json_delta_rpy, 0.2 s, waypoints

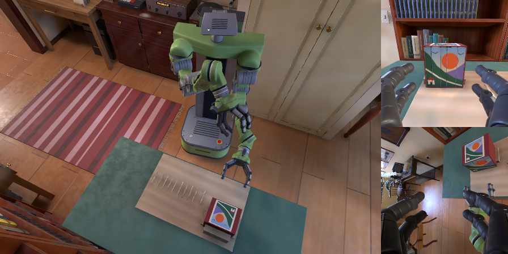R 602 183 433, 55 56 -63, -6 -72 -69, 64, tips 18 -40 147, 18 40 147, -18 40 147, -18 -40 147. L 691 234 125, 99 -15 1, -15 -99 -1, 99, tips 18 57 147, 18 -58 147, -18 -58 147, -18 57 147. Base. Camera 1097 122 1199, -51 -14 -85, -24 97 -1

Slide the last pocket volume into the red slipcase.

{"done": true}
